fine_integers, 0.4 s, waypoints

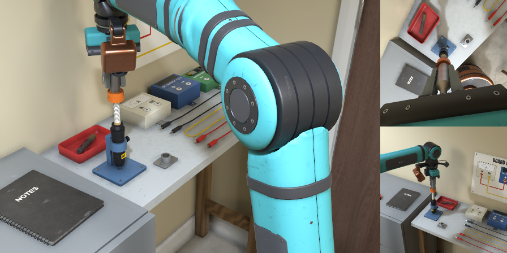R 639 -435 241, 0 0 -100, -78 -63 0, 22. Camera 83 458 723, 33 -80 -50, -92 -40 3
63903,-43485,24150,28323,-13491,10,2241

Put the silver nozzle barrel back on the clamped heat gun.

63927,-43478,19072,28315,-13502,24,83
